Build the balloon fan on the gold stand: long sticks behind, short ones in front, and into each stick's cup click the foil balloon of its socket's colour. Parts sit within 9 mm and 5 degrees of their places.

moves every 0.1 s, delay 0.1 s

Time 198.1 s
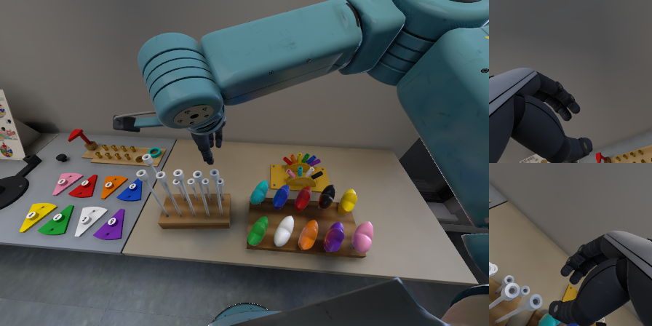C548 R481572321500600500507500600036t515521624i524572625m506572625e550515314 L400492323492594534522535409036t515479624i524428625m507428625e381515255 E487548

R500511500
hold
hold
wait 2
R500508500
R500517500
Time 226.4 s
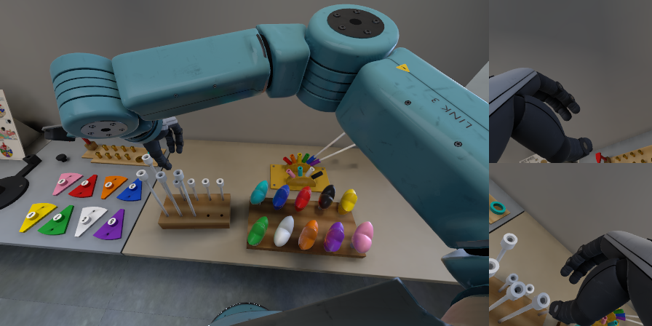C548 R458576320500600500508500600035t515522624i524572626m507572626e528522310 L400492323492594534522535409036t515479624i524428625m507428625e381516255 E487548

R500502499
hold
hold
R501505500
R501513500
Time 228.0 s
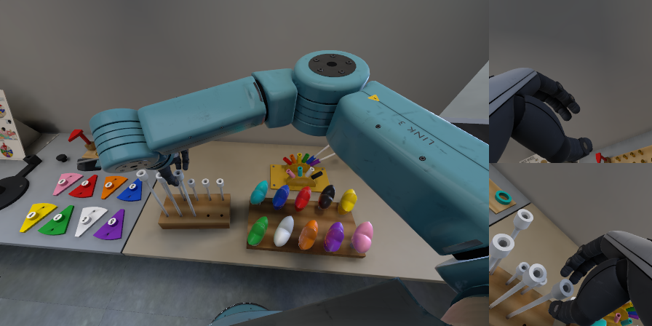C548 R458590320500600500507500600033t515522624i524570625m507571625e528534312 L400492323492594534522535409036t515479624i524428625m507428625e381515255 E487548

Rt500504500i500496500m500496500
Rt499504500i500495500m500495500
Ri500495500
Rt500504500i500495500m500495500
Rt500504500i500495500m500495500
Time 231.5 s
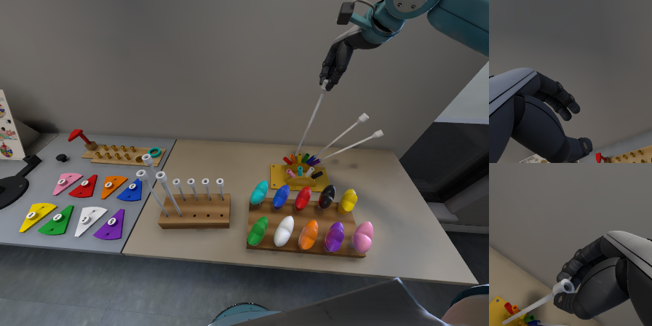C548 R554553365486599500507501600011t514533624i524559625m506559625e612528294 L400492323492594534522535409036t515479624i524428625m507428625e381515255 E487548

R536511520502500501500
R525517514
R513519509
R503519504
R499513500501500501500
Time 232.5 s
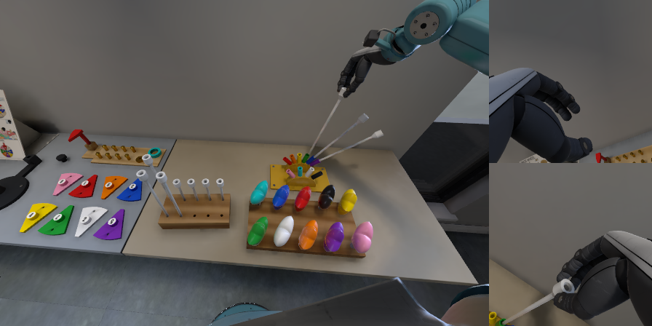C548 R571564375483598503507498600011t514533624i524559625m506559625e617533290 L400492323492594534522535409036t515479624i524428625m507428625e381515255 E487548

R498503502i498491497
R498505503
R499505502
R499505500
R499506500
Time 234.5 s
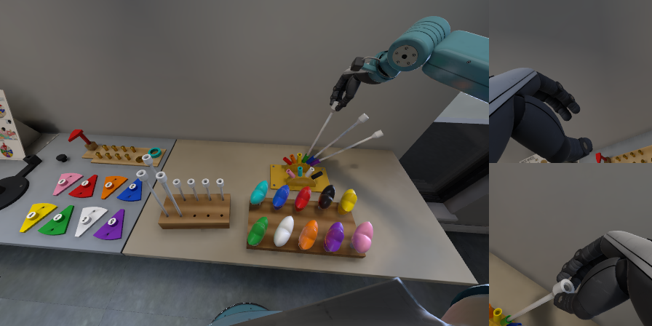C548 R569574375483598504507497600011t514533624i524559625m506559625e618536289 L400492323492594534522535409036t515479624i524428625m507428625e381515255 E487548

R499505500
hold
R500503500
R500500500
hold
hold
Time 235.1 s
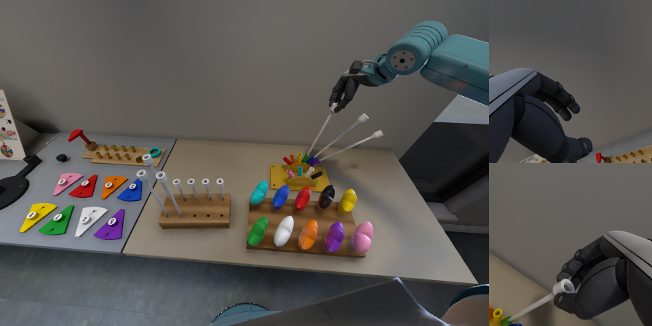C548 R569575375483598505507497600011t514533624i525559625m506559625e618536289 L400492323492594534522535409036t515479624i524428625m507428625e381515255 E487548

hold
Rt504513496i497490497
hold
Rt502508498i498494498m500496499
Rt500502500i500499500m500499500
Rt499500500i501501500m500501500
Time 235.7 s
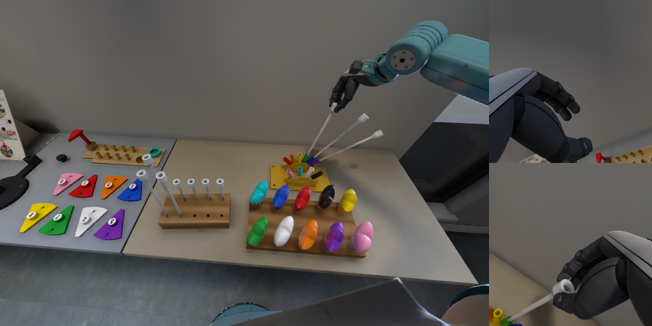C548 R568575375483598505507497600011t515532624i524559626m506559625e618536289 L400492323492594534522535409036t515479624i524428625m507428625e381515255 E487548

R501501500t500499500i501502500m500502500
Rt500499499i500502499m500503499
Rt500498499i500502499
Rt500493500i500509500m500508500
Rt500490500i500512500m500510501
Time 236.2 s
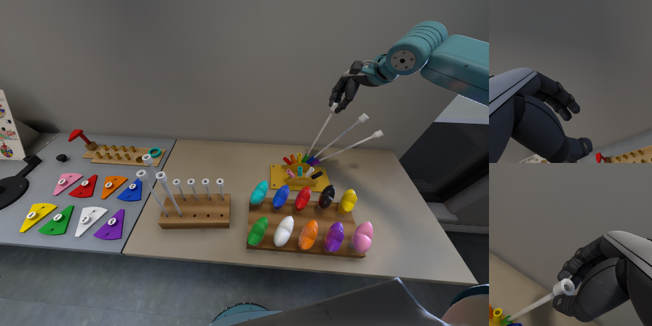C548 R569576375483598504507497600017t514530624i525562625m506562624e618536289 L400492323492594534522535409036t515479624i524428625m507428625e381515255 E487548

Rt501493501i499509500
Rt501497500i499503500m501504500
hold
hold
R500496500
R502487500
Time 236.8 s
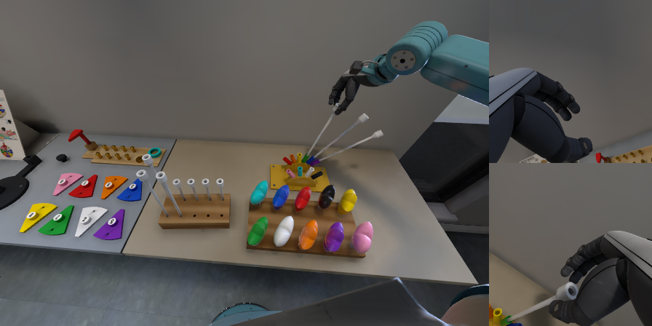C548 R569576375483598505507497600034t515522624i524571625m507572625e618536289 L400492323492594534522535409036t515479624i524428625m507428625e381515255 E487548

R501479499
R495477496
R485480492500499499500t500499500i500501500m500501500
R470485486499498499500
R459490481499498499500
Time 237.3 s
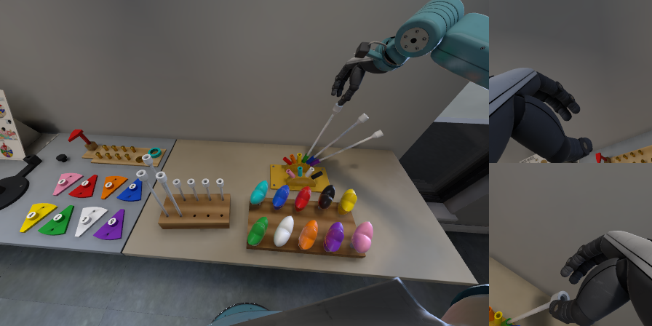C548 R566566373483598505507497600034t515522624i524571625m507572625e617534289 L400492323492594534522535409036t515479624i524428625m507428625e381515255 E487548

R454496479500497498500
R451499478500497498500e485492516
R450500478499497498500
R450500478499497498500
R450501478500497498500
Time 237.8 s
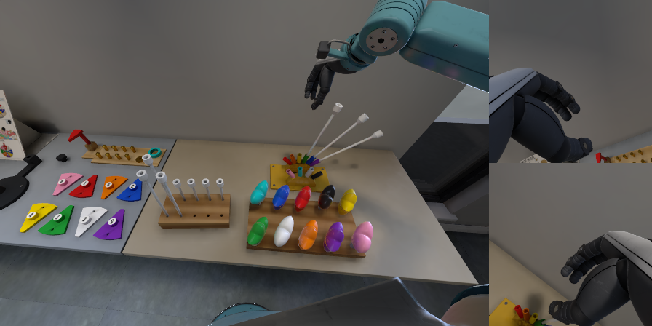C548 R542564362486599503502497600035t515522624i524572625m507573625e610531297 L400492323492594534522535409036t515479624i524428625m507428625e381515255 E487548

R451501478500497498500
R451501478499496498500e467490522
R450501478499496498500e464489520
R450501478500497498500e460491519
R451502478500497498500e457492517
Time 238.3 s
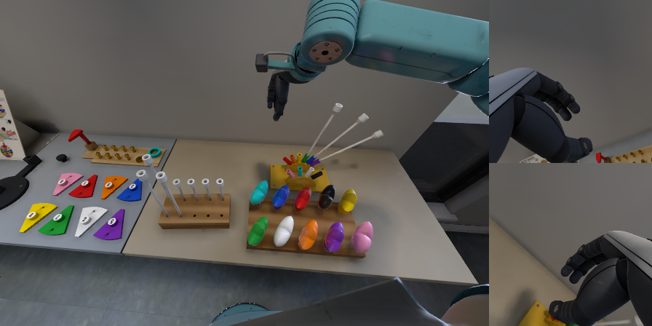C548 R515564350490600502496498600035t515522624i524572625m507573625e593527308 L400492323492594534522535409036t515479624i524428625m507428625e381515255 E487548

R451501478499497498500e454493515
R450501478499497499500e452494512
R450501478500497499500e452492508
R451502478500497498500
R451501478500497498500
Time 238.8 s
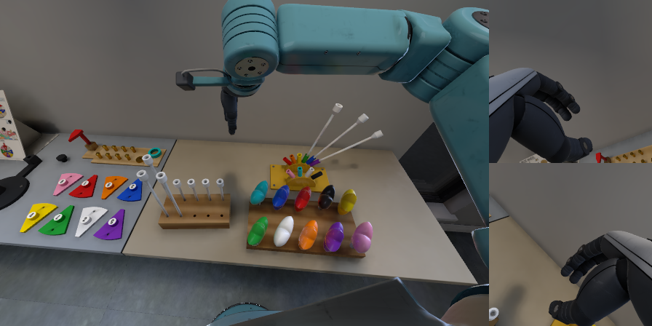C548 R489565338494600501490499600035t515522624i524572625m507573625e568523316 L400493323492594534522535409036t515479624i524428625m507428625e381516255 E487548

R451502478500497498500
R450502478500497498500
R451504478500497499500
R453507479500497499500e453498487
R459510481500497499500
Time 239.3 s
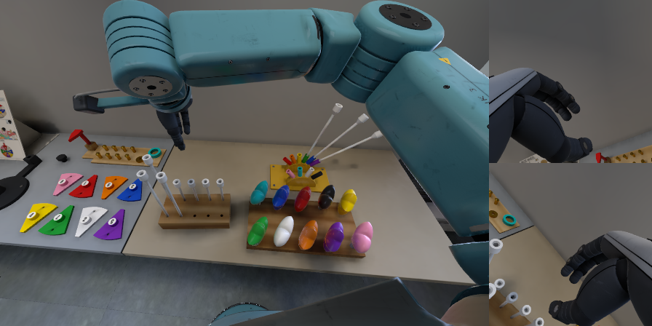C548 R462566325498600500485499599035t515522624i524572625m507573625e540522314 L400493323492594534522535409036t515479624i524428625m507428625e381516255 E487548

R469515486500498499500
R480519491500498500500
R491519496
R498515499
hold
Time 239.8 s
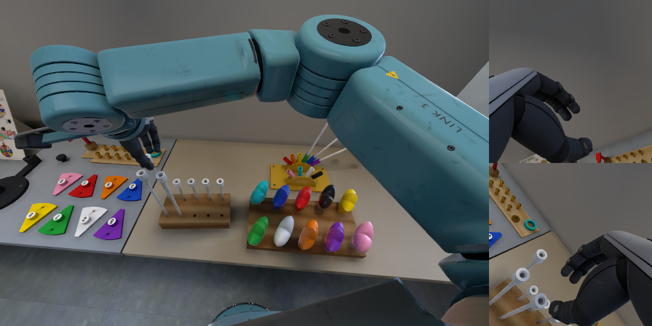C548 R448574319500600500481500598035t515522624i524572625m507573625e525524309 L400492323492594534522535409036t515479624i524428625m507428625e381515255 E487548

R500502500500500500500
hold
hold
R500508500
R501517500
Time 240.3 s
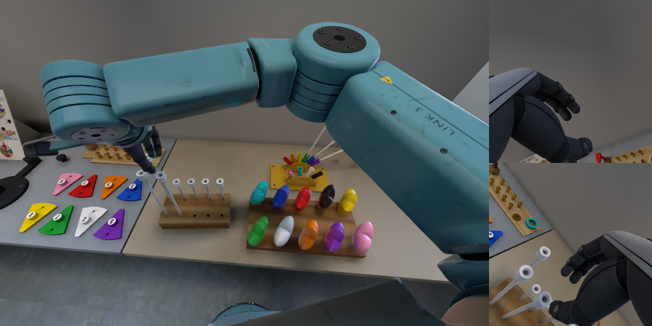C548 R448576319500600500481500598035t515522624i524572625m507573625e525526309 L400492323492594534522535409036t515479624i524428625m507428625e381515255 E487548

R501524499e498517502
R500526499e498523502
R500523499e498519501
R500517500e500514501
R500509500e499505500
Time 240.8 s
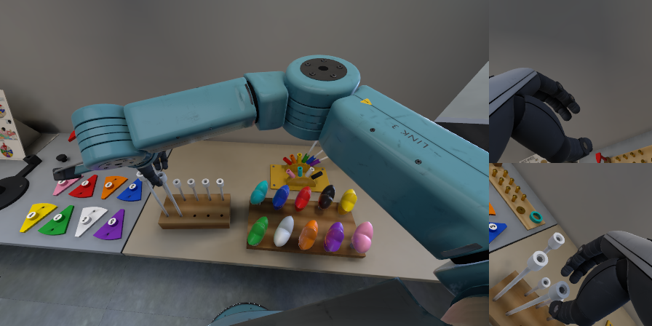C548 R448589318500600500481500598035t515522624i524572625m507573625e524534310 L400492323492594534522535409036t515479624i524428625m507428625e381515255 E487548

R500503501500500499500e500502500
hold
Rt500502500i500497500m500498500
Rt500504500i500495500m500496500
Ri500495500m500496500
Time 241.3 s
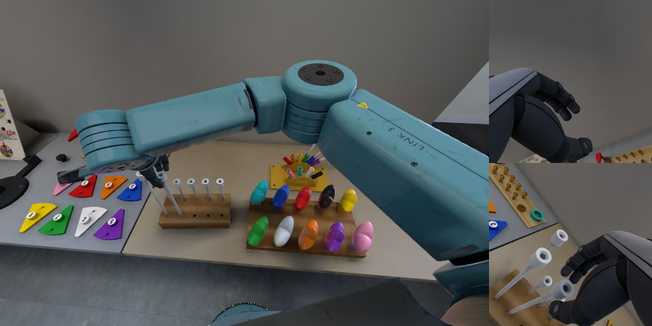C548 R448590318500600500481500598034t515522624i524571625m507572625e524536310 L400492323492594534522535409036t515479624i524428625m507428625e381515255 E487548

Rt500503500i500495500m500496500
Rt500503500i500495500m500496500
Ri500495500m500496500
Rt500503500i500494500m500496500
Rt500503500i500494500m500496500
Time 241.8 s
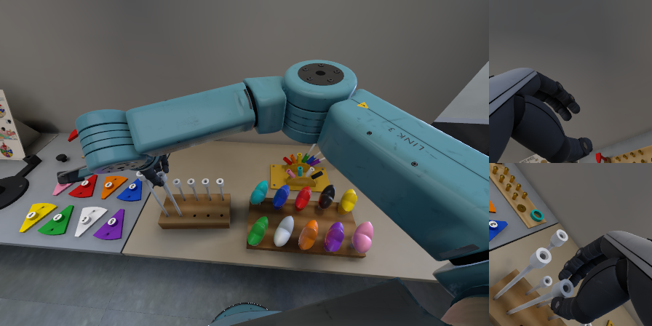C548 R448590318500600500481500598022t515527624i524563626m507565625e524536310 L400492323492594534522535409036t515479624i524428625m507428625e381515255 E487548

Rt500503500i500494499m500496500
Rt500499500i500499499m500495500
Rm500495500
Rm500495500
Ri500501500m500495500
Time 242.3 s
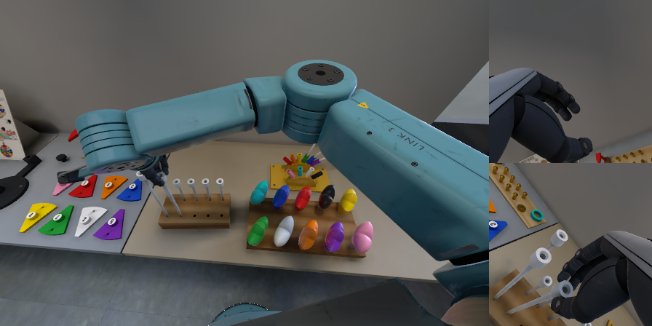C548 R448590318500600500481500598017t515527624i524560625m507559625e524536310 L400492323492594534522535409036t515479624i524428625m507428625e381515255 E487548

Rm500495500
Rt500505499i500499500m500499499
Rt500509498i499497499m499499498
R500498500
R500490500m499497499
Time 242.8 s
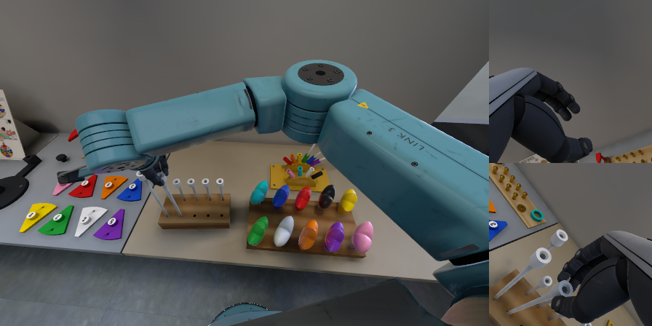C548 R448590318500600500481500598014t515529624i524559625m506557625e524536310 L400492323492594534522535409036t515479624i524428625m507428625e381515255 E487548

R500479500t501508499i500496500m500496499
R500471500t501509498i500496499m500495498
R502467500t501509498i499495499m500495498
R509466503499501499500t500510497i499494498m500494497e510477501
R519467507498501498500t500510498m500494498e517469502 Le500499500
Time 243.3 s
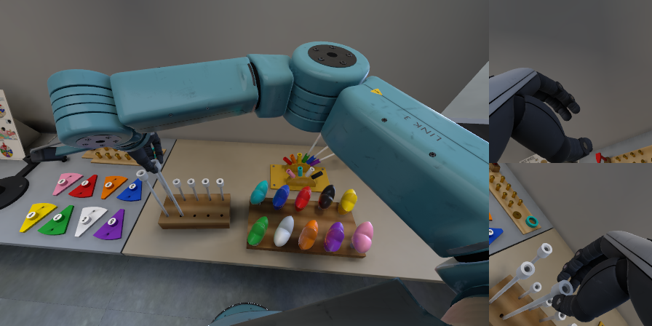C548 R449576319501600500481500598013t515530624i524559625m506556625e525530310 L400492323492594534522535409036t515479624i524428625m507428625e381515255 E487548

R530469512496502497500e527473505
R539472515495503496500e533480507
R544475517496504495500
R546478518496504495500t501512496m499494497
R546482520496503496500t501514496i499494498m499493497e540482502
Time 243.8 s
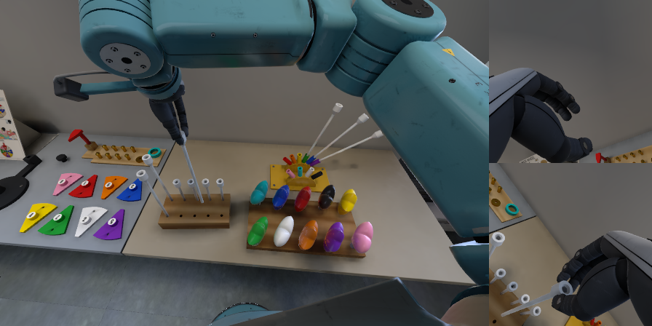C548 R468561326507600493487508599012t515530624i524558625m507556625e539518313 L400492323492594534522535409036t515479624i524428625m507428625e381515255 E487548

R546483523498503496500t501515496e539481499
R545485527500504497500t501512497e538489499
R543489530501504498500t501513496
R542492532502504499500t501512497
R542494532503504499500t500510497i499495498m500495497
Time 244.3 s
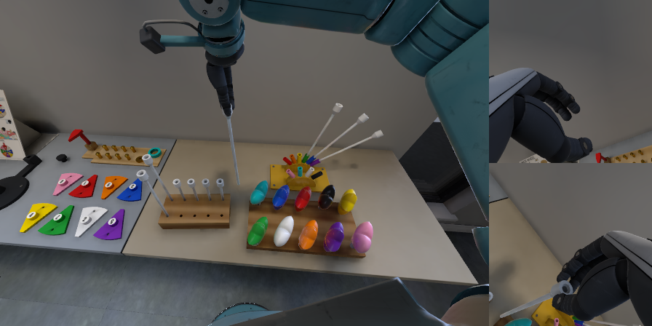C548 R492553340511599491494510599011t515531624i524558625m506556625e559512313 L400492323492594534522535409036t515479624i524428625m507428625e381515255 E487548

R542495533503503499500
R543497533503503499500
R543499533503504499500i499496499e528504495
R542500533503504499500m499495498e526504494
R542501532504503499500e525506494
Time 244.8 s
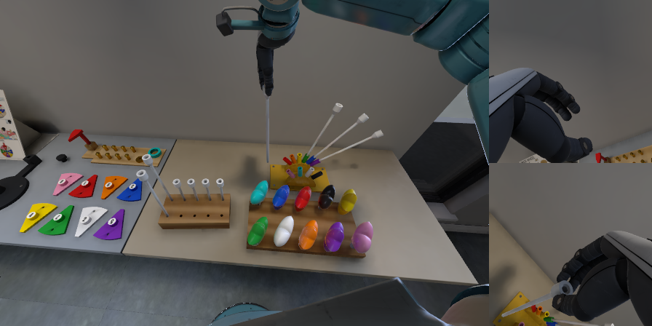C548 R515552358511599495500505600012t515530624i524558625m507556625e577515312 L400492323492594534522535409036t515479624i524428625m507428625e381515255 E487548

R543503532503503498500
R542506531503503498500i499495498
R540510528503503499500
R533516522502503499500
R523521515
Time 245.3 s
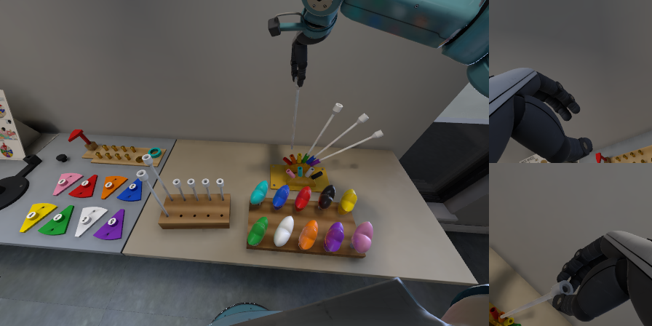C548 R537555374513599500506500600012t515531624i524558625m506556625e588520309 L400492323492594534522535409036t515479624i524428625m507428625e381515255 E487548

R513521507501501500500
R506517502
R501510500
hold
hold
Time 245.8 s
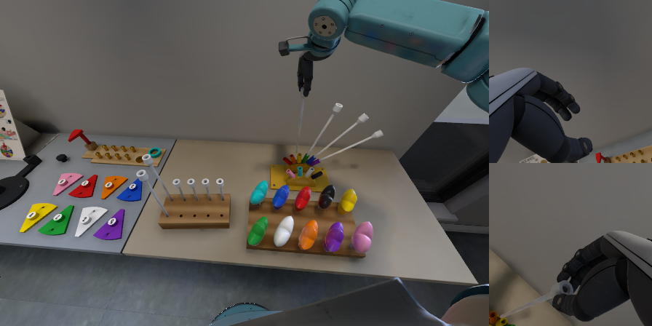C548 R542564377514599500507499600012t515531624i524558625m506556625e592525308 L400492323492594534522535409036t515479624i524428625m507428625e381515255 E487548

hold
R500499499
R502499499
R505499498
R506499498
R506499498
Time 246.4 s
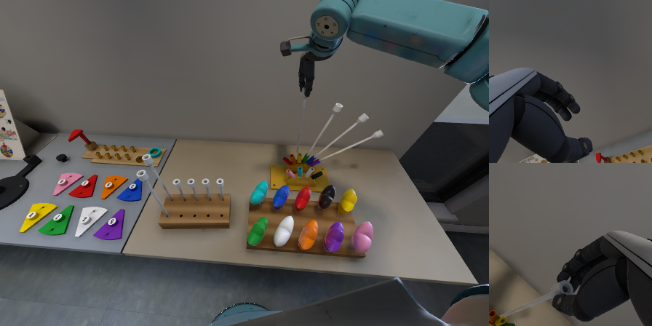C548 R544563376514599500507499600012t515531624i524558625m506556625e593525308 L400492323492594534522535409036t515479624i524428625m507428625e381515255 E487548

R505499498
R503501499
R502504500
R502506500
R501506500
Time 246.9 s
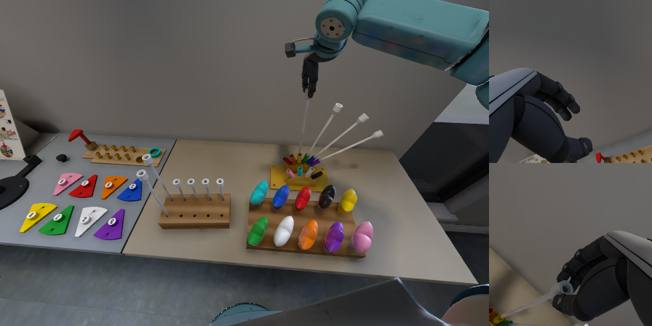C548 R546564376514599500507499600012t515531624i524558625m506556625e595525307 L400492323492594534522535409036t515479624i524428625m507428625e381515255 E487548

R501506500
R501506500
R500506500
R499506500500500499500
R498505501
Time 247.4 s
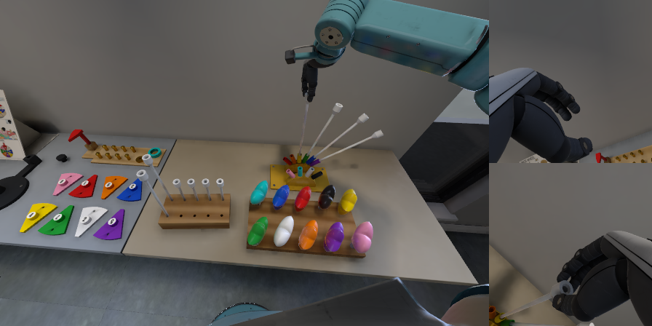C548 R546567376514599500507499600012t515531624i524558625m506556625e596527307 L400492323492594534522535409036t515479624i524428625m507428625e381515255 E487548

R497505502499500499500
R497505502499500498500
R498505501
R498505501500500498500
R497505501
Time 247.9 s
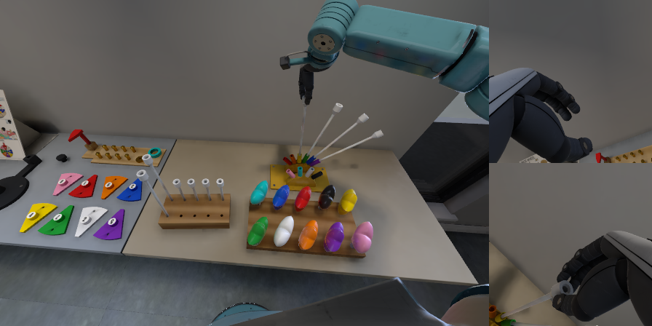C548 R545570377517599499507499600012t515531624i524558625m506556625e594528308 L400492323492594534522535409036t515479624i524428625m507428625e381515255 E487548

R497505501499500499500
R498505501499500499500
R500506501
R501506500
R501505500
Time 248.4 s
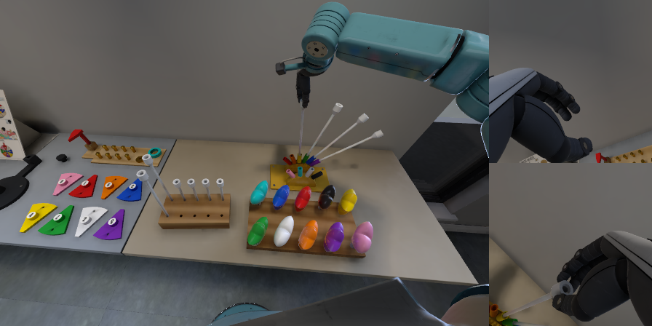C548 R544573377518598498507500600012t515531624i524558625m506556625e592529309 L400492323492594534522535409036t515479624i524428625m507428625e381515255 E487548

R501505500
R501506500
R501506500
R501504500
Ri498494498
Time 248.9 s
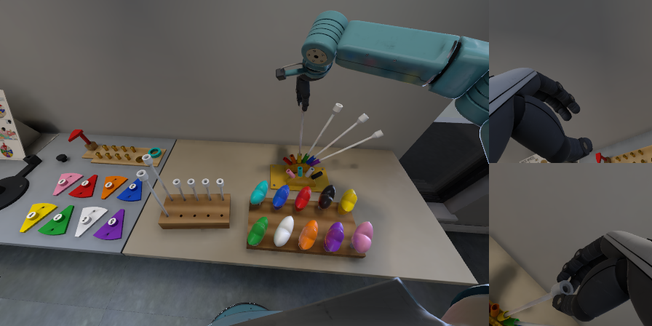C548 R544576377518598499507500600011t515531624i524558625m506556625e593530309 L400492323492594534522535409036t515479624i524428625m507428625e381515255 E487548

Rt501511497i498493498m500494497
Rt502513497m500493497
R500500500t502514496i499492498
hold
Rt501514496
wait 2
Rt501507498i499496498m500497498
Rt501500500i499500500m500499500
Rt500499500i500501500m500501500
Rt500499500i500502500m500502500
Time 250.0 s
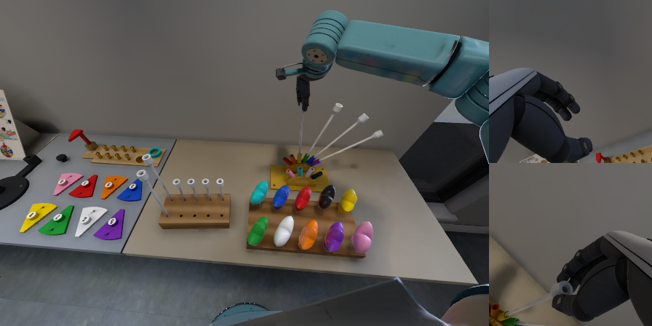C548 R544575377518598499507500600012t515529624i524558625m507556625e593530309 L400492323492594534522535409036t515479624i524428625m507428625e381515255 E487548

Rt500499500i500502500m500503500
Rt500498500i500503500m500503500
Rt500492500i500511500m500513500
Rt500491500i500511500m500513500
Rt500494500
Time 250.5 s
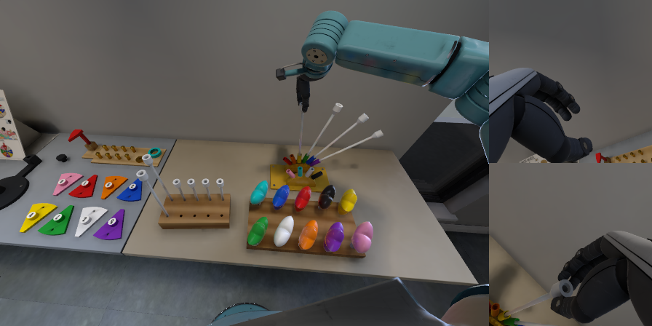C548 R544576377518598498507500600021t515526624i524563625m507561625e593530309 L400492323492594534522535409036t515479624i524428625m507428625e381515255 E487548

Rt500499500i500503500
Rt500502500
hold
R499496500
R498489500
R498481499
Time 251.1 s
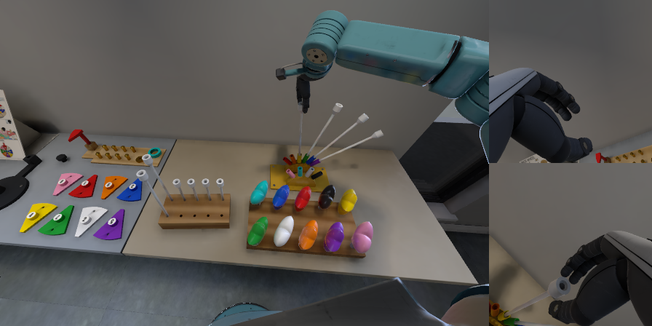C548 R544575377518598499507500600035t515522624i524571625m507572625e593530309 L400492323492594534522535409036t515479624i524428625m507428625e381515255 E487548

R498475495500498501500
R500472486500495503500t500499500i500501500m500501500
R503472476499491505500
R506473468499489507500
R507476465499488508500
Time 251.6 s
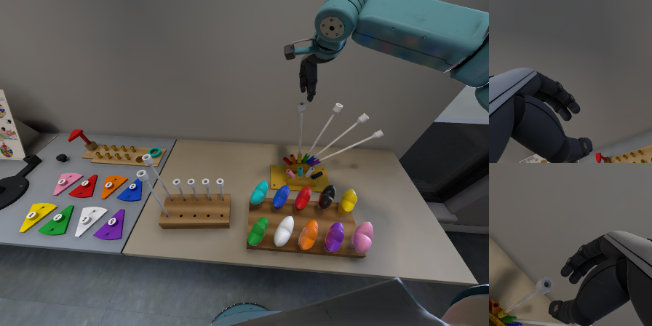C548 R544562371514599500500500600035t515522624i524572625m507572625e597526306 L400492323492594534522535409036t515479624i524428625m507428625e381515255 E487548

R507480467499488507500e528497477
R506485471499489506500
R504489477499492505500
R503492484499494504500
R502495491
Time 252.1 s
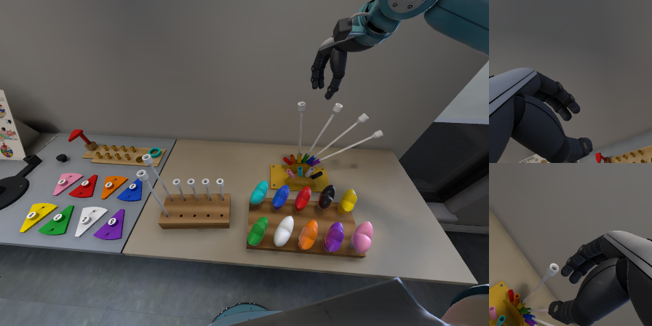C548 R547552355502600501480500598036t515521624i524572625m507573625e611526295 L400492323492594534522535409036t515479624i524428625m507428625e381515255 E487548

R501497496500499501500
hold
hold
R500501501
B500500496
